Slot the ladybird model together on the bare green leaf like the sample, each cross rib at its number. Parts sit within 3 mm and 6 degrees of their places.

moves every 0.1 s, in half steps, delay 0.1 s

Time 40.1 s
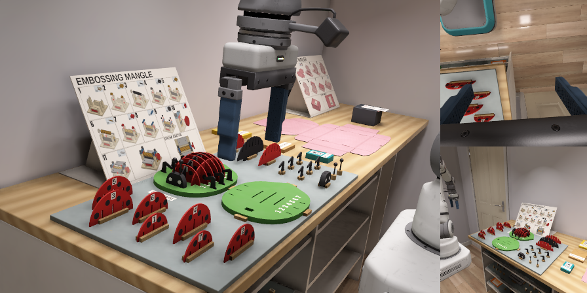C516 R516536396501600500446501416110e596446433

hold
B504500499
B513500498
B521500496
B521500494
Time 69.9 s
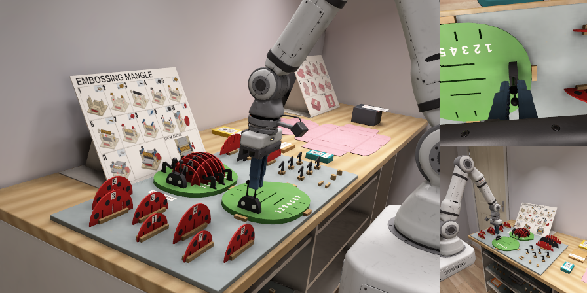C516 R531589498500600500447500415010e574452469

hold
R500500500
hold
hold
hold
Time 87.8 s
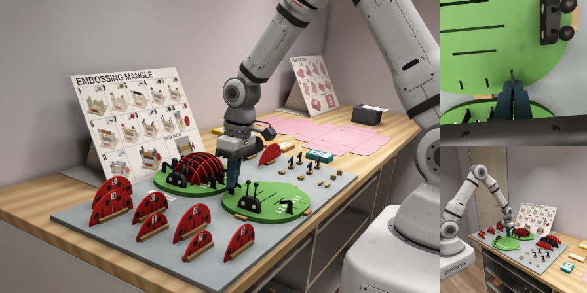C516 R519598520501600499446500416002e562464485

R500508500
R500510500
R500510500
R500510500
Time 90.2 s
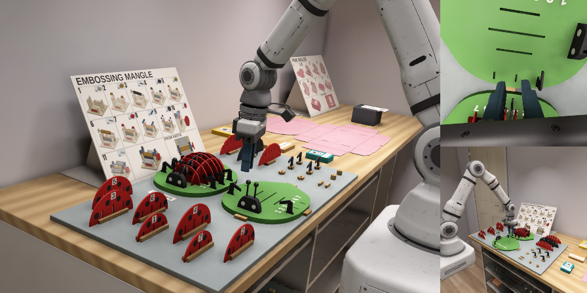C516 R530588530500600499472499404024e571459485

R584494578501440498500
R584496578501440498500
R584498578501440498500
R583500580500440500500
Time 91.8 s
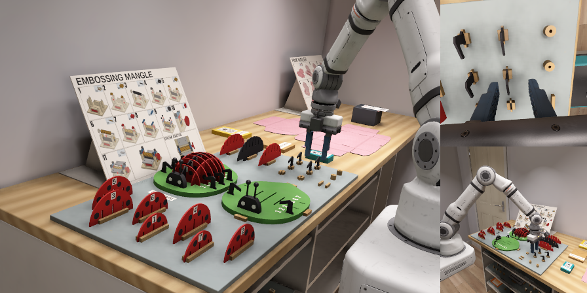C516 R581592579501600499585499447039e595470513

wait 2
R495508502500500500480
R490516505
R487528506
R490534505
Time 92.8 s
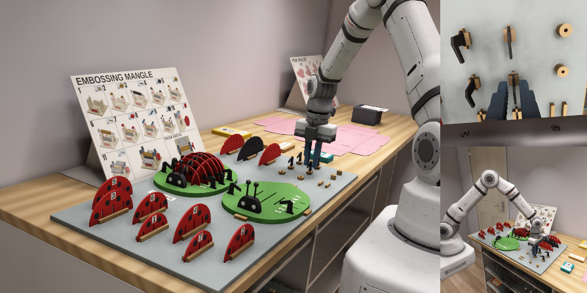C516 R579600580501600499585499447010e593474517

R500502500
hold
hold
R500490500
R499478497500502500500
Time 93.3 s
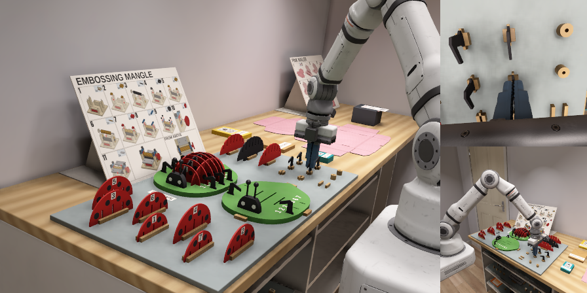C516 R579600580501600500585499447002e593474517

R496470483500512500500
R490472464500524500500
R483478438500540500500
R475486418500552500500
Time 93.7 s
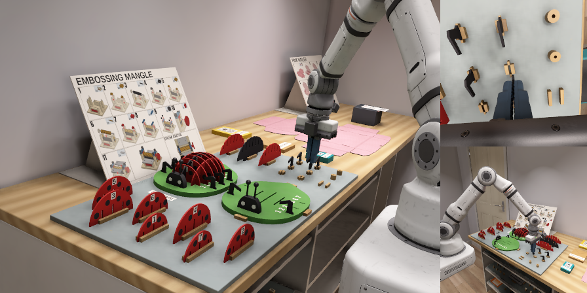C516 R578595576501600500578499437002e593470513

R471492406499558502500
R470496403499560502500
R471498401498560499500
R471498401498562499500
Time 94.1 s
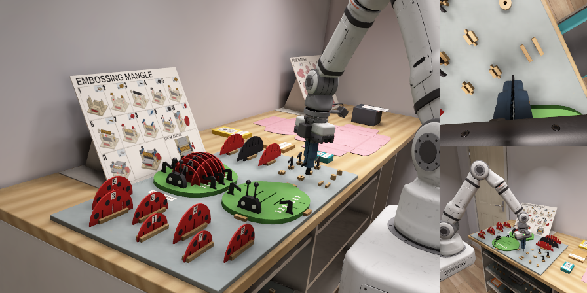C516 R572593557500600500546500411002e591462503

R471500401500562500500
R471500401499562502500
R471500401499560502500
R470500403498560499500
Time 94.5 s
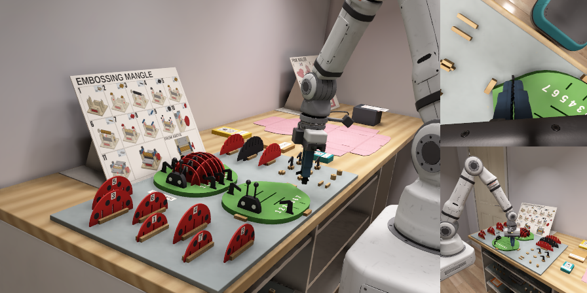C516 R566593536501600500505500400002e588457493

R472504404498560499500
R473504407497560501500
R475506418499552502500
R480506433500542500500
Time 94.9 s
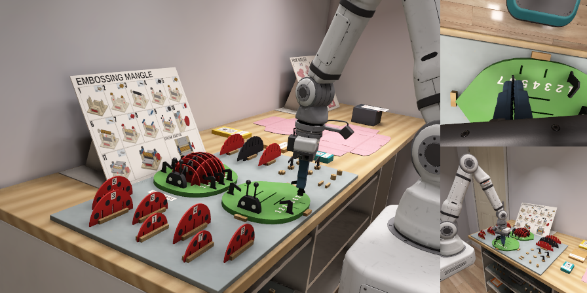C516 R561594517501600499464500407002e585453483

R485508454498530499500
R491508473497520501500
R496506488
R500502496500504500500
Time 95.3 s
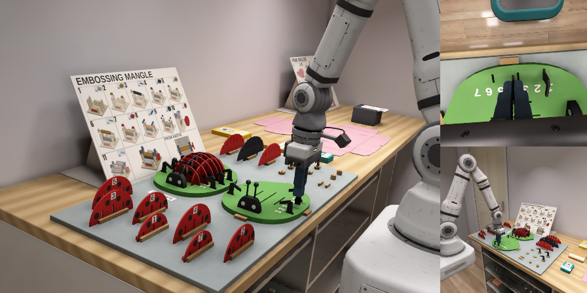C516 R558596509501600499447499415002e583452479

R500500500
hold
hold
R499500497
R498502495
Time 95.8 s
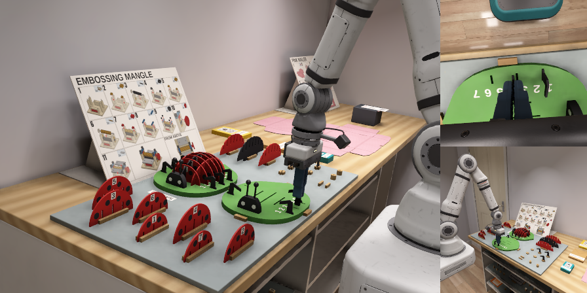C516 R558596509501600499446500416002e582452479

R496502494
R495502496
R497504497
R500506500
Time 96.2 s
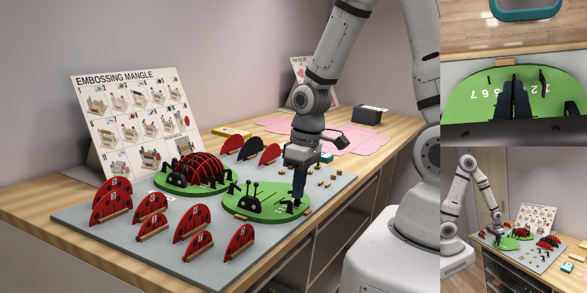C516 R557596508501600499446500416002e582452479

R500508500
R500508500
R500510500
R500512500
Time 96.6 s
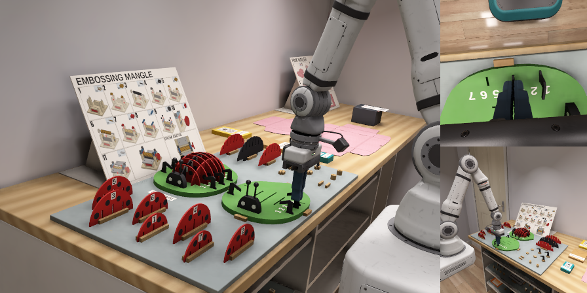C516 R557597507501600499446500416002e581453480

R500514500
R500512500
hold
hold
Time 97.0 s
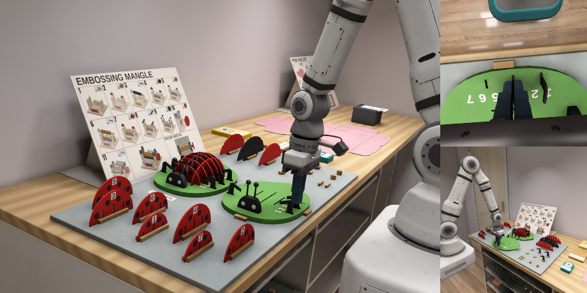C516 R557599507501600499446500416002e579454482

R500504500500500500510
R500502500
hold
hold
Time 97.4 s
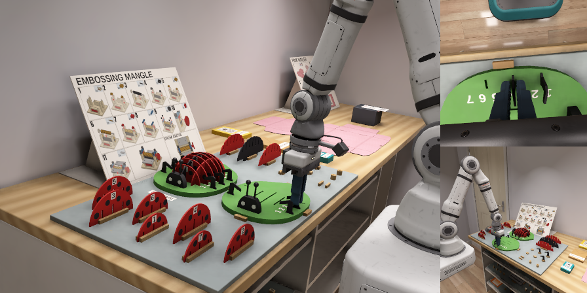C516 R557600507501600499446500416012e579454482

hold
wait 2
R500488500
R500474500
R500458504500504500500
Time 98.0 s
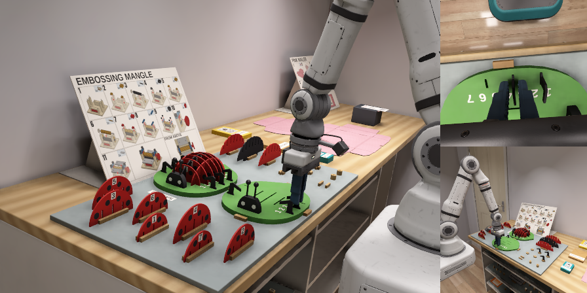C516 R557598507501600499446500416012e579454481

R501454513500510500500
R505460538500524500500
R506472564500536500527
R508482588500548500500
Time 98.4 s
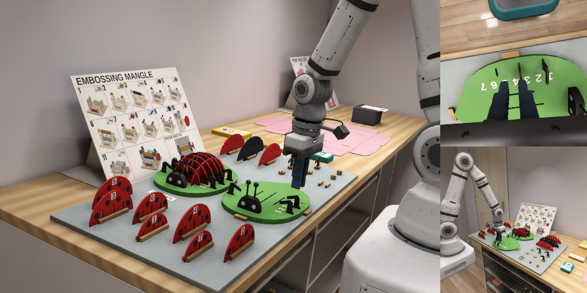C516 R558590512501600499437500422012e585450476

R509488602500554500500
R511492607500556500500
R511494609500558500500
R511496609503558499500
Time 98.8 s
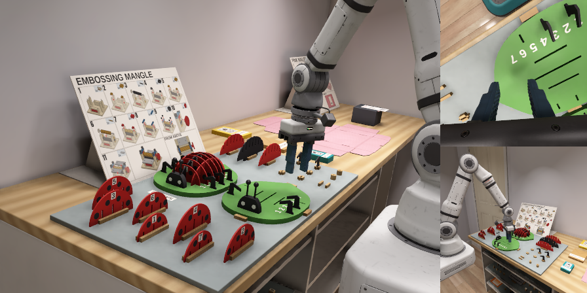C516 R559588533500600498413499451039e587453484

R511498609503558499500
R511500609503556499500
R510502610502558501500
R511502609502558501500
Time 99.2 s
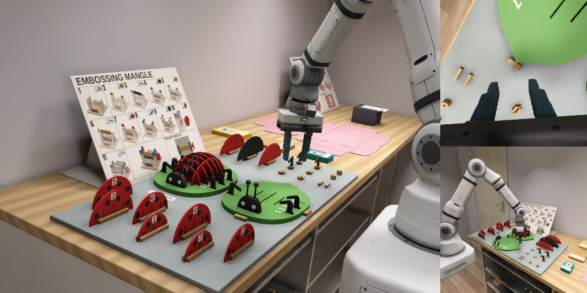C516 R561587555501600499401501490039e587459496

R511504607500558500500
R510506604500554500500
R508510599500552500500
R507512584503546499500
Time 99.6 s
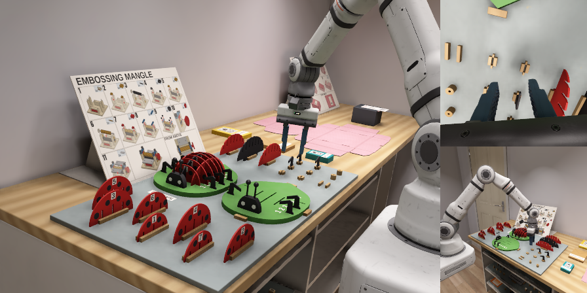C516 R563589577500600499404501529039e587468509

R507514567503538499500
R505514544502526501500
R504516525500516500500
R501510509500508500500
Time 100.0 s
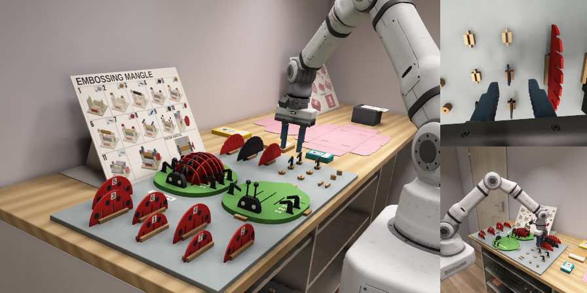C516 R564592589500600499414501552039e587476518

hold
hold
R500500500
R500502500500500500480
R505508498
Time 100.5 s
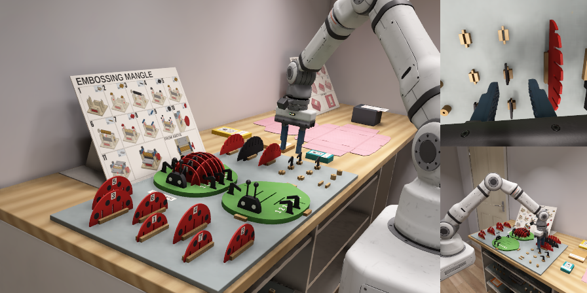C516 R564592590501600499416501554039e586478519

R511516493
R512528492502498501500
R509534493
R505530498
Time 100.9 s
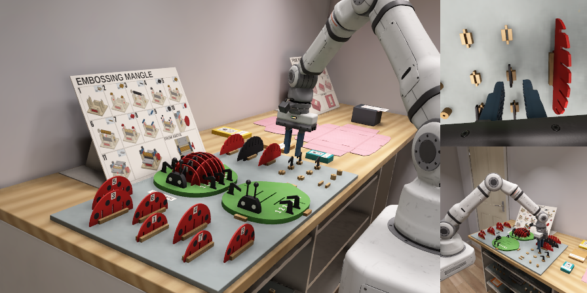C516 R566596589500600500415501553020e587478520

R502520501500500500481
R502510501
R501506498
hold
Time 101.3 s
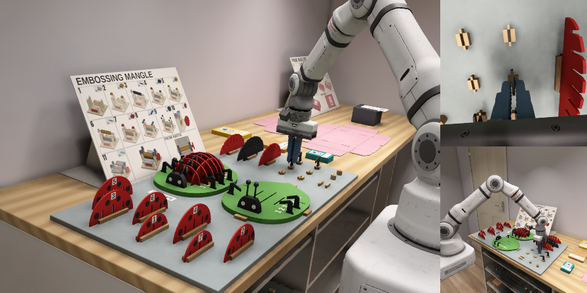C516 R567600589500600500415500553003e587480521

hold
R500490500
R499478497
R492470486500490500500
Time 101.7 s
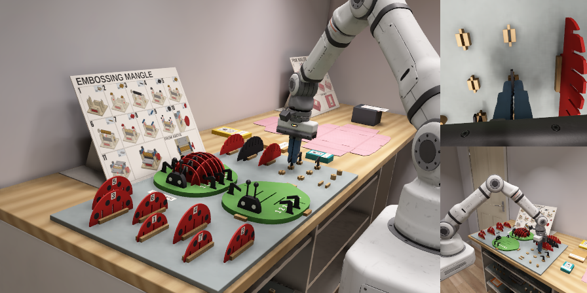C516 R567600589500600500415500553002e587480521

R479472471500476500500
R463480450500460500500
R451486432500448500500
R445492419500442500500
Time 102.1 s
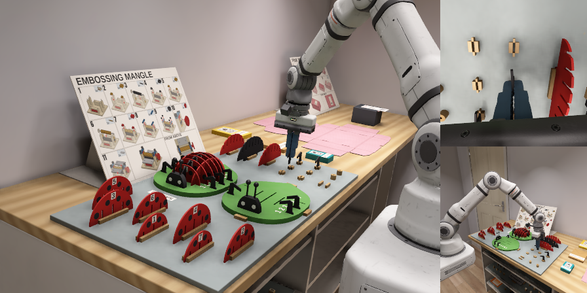C516 R563595583500600500408500540002e585475516

R442494416500440500500
R441498418498440499500
R441500418498440499500
R443500419498440499500
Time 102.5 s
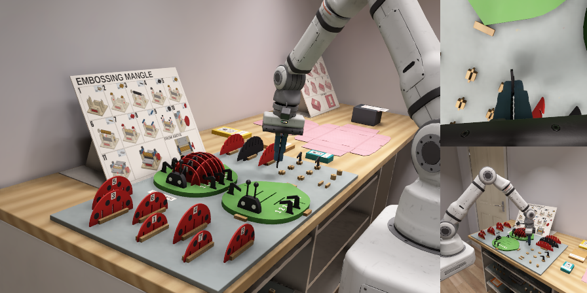C516 R551593567500600500400500499002e580469507

R443498419499440502500
R441500418499440502500
R441502418500440500500
R442504416498440499500
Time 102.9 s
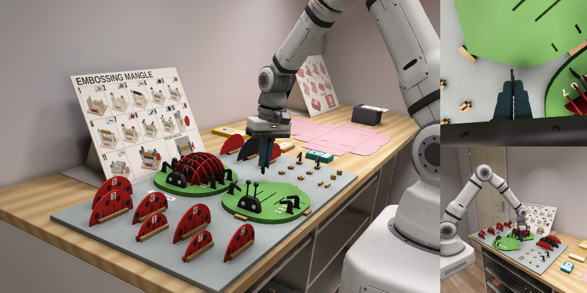C516 R539593550500600500410500457002e574465499

R444504421498442499500
R452504433499448502500
R461506445499458502500
R472508460500470500500
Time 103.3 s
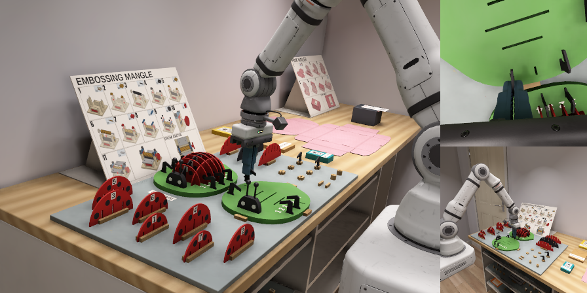C516 R528594534500600500434500425002e568463491

R484510475498480499500
R493506489
hold
hold
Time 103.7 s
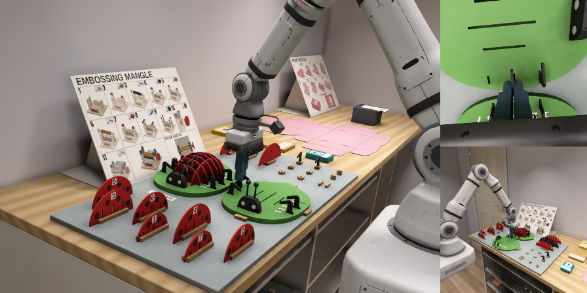C516 R524596528500600499447499415002e565464489

R500500500
hold
R501504498
R501508498502500501500
R501510498
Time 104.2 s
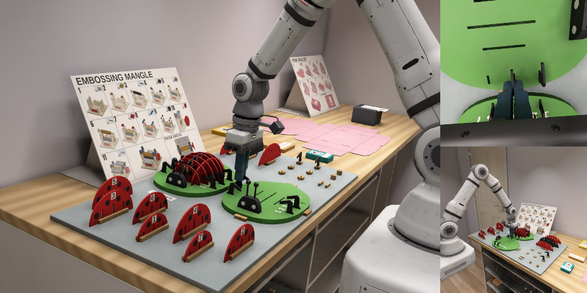C516 R524596528500600499446499416002e565464489

R500510500
R500510500
R500510500
R500512500
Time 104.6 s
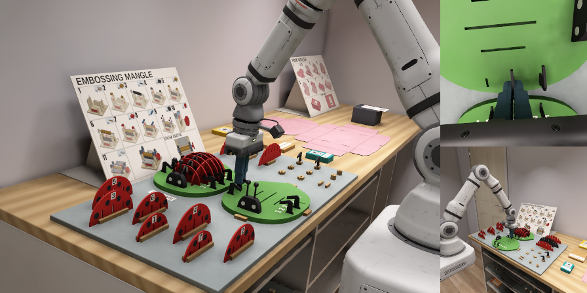C516 R524598528500600500447500415002e564465490

R500512500
hold
R500506500
hold
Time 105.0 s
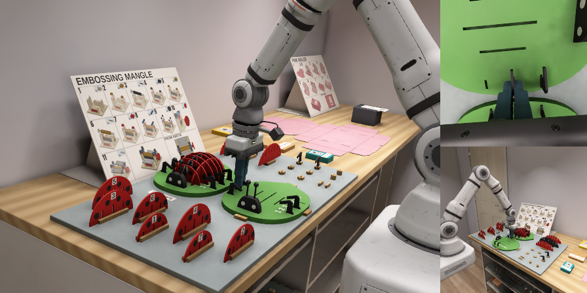C516 R525600528500600500446500416002e564465490

hold
R500504500500500500510
hold
R500502500
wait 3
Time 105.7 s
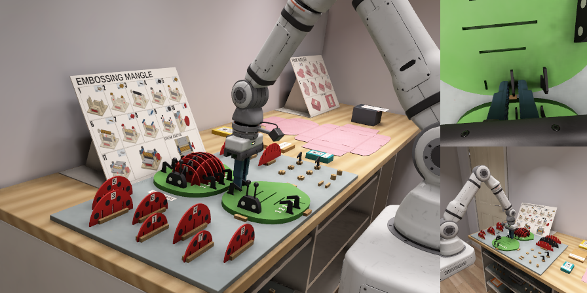C516 R524600528500600500446500416012e564466491

hold
hold
R500486500
R502474501
R505460504500496500500
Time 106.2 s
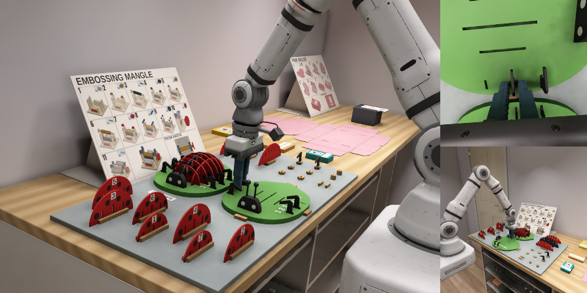C516 R524599528500600500446500416012e564465490

R511458511500490500500
R530466528500478500500
R550480549500466500527
R568490568500454500500
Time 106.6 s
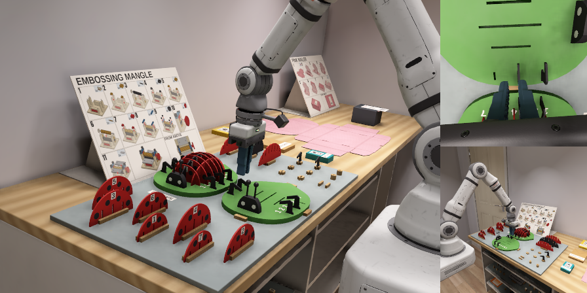C516 R527592531500600500453500412012e569461488

R579494579501446498500
R586496584501442498500
R589498587501440498500
R589500587500440500500
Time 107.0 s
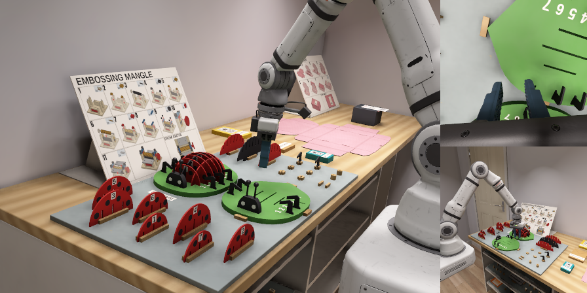C516 R542590546500600499487499401033e577462495

R587500586500440500500
R588500584502440501500
R588500584503440499500
R587500586501440498500
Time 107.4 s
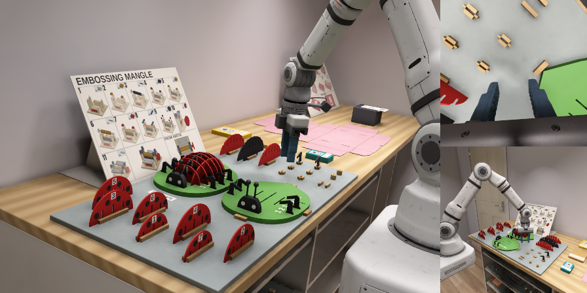C516 R560590563499600499528499404039e585465504

R585500585501440498500
R582502582501442498500
R578502576501446498500
R566506563500454500500
